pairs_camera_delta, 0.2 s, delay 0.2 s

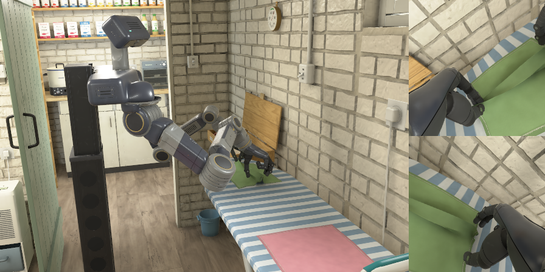R 210 148 1551, 4 96 27, 97 -10 21, 60, tips 15 9 124, 24 84 125, 6 84 125, -10 40 66, -21 39 59. L 156 101 1731, 7 99 14, -98 10 -20, 0, tips 14 -33 123, 18 -46 124, 6 -49 122, -10 -43 56, -22 -42 51. Base. Camera 651, -3 -96 -26

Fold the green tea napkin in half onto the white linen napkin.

R: position x=+8 y=+11 z=+13 rotation rx=-0.3 ry=-1.7 rz=-1.1 grip=-1 thumb thumb_x=+0 thumb_y=+0 thumb_z=+0 index index_x=+0 index_y=+0 index_z=+0 middle middle_x=+0 middle_y=+0 middle_z=+0 ring ring_x=+0 ring_y=+0 ring_z=+0 little little_x=+0 little_y=+0 little_z=+0 | L: position x=+0 y=+0 z=+0 thumb thumb_x=+3 thumb_y=-17 thumb_z=-6 index index_x=+2 index_y=+10 index_z=-4 middle middle_x=+0 middle_y=+3 middle_z=-2 ring ring_x=+0 ring_y=+0 ring_z=+0 little little_x=+1 little_y=+0 little_z=+0 | base forward=+0 left=+0 turn_left=+0.0
